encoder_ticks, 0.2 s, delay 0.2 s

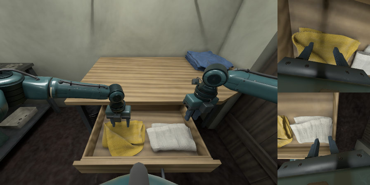R joints 87 58 -86 115 91 -90 46, 412 -231 813, 0 5 -100, 19 -98 -5, 29. L joints 93 27 -111 98 90 -70 70, 445 94 711, 0 0 -100, -2 -100 0, 64. Torso joints 241. Base. Head 0 38. Camera 116 0 1181, 79 0 -62, 0 -100 0
3038,2707,1074,3356,3082,1024,2570,29,3106,2355,780,3167,3071,1252,2841,64,241,0,0,2048,2049,2480

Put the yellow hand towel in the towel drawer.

3038,2707,1074,3356,3082,1024,2570,29,3148,2392,777,3285,3070,1236,3029,48,241,0,0,2048,2049,2480
